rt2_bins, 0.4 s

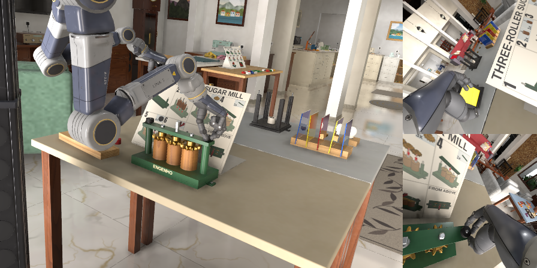R 457 -80 156, 0 -1 -100, 100 -5 0, 10, tips 3 32 120, 24 62 126, 3 52 120, -10 43 56, -22 42 51. L 461 456 241, 29 19 -94, -96 11 -27, 50, tips 15 -14 125, 24 -79 125, 6 -79 125, -10 -41 66, -21 -39 60. Base. Camera 4 -998 479, 40 87 -30, 92 -39 10

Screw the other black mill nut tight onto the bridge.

0 128 130 128 128 128 128 128 137 117 131 128 138 128 130 151 133 128 124 133 129 125 133 128 130 127 128 128 128 122 128 128 128 128 128 128 128 128 128 128 128 128 128 128 128 128 128 128
